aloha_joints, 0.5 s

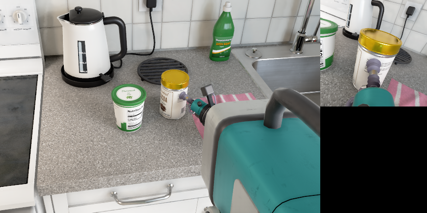R joints -11 51 41 104 -144 10 -6, 428 -523 88, 96 -29 2, -26 -84 47, 40. Torso joints 437. Camera 40 244 685, 41 -69 -60, -84 -54 5
[-0.184, 0.889, 0.721, 1.813, -2.510, 0.179, -0.106, 1.00, 0.437]

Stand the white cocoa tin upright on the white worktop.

[-0.468, 0.963, 1.014, 1.967, -2.273, 0.449, -0.129, 1.00, 0.437]
